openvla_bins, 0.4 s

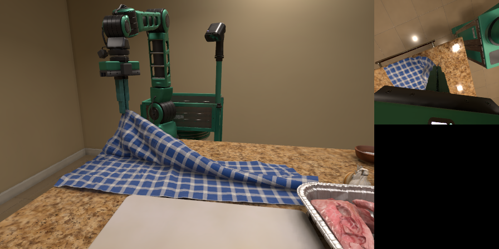R -224 -52 796, 2 97 25, 65 -21 73, 3. Camera 1207, 0 -97 -25

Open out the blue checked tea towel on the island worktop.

121 157 187 128 76 117 9
